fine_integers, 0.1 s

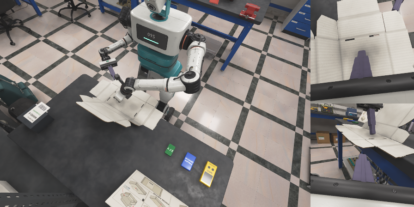R 295 -215 -22, 53 83 -17, 84 -54 0, 0. L 441 -64 19, -1 -47 -88, -100 4 -1, 0. Base. Camera 809 375 847, -48 -22 -85, -50 86 6
29508,-21502,-2205,-17739,-9773,-14886,0,44110,-6390,1881,19034,-19867,4914,0,0,0,0

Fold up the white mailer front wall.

29627,-21554,-2287,-17749,-9743,-14861,0,43991,-6395,486,19028,-19868,4785,0,-1,2,2
